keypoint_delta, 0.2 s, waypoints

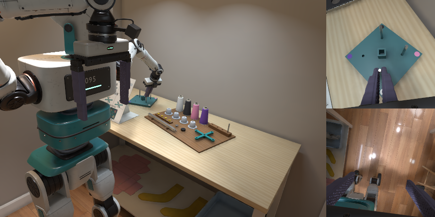R -134 244 567, 0 100 0, -58 0 -81, 128. L -84 619 1705, -29 88 38, 81 1 58, 7. Base. Camera 701, 2 39 92, 100 -6 0

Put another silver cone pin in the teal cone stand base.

R500500501501500500501499500 L504504500497500497507500504 B500500500
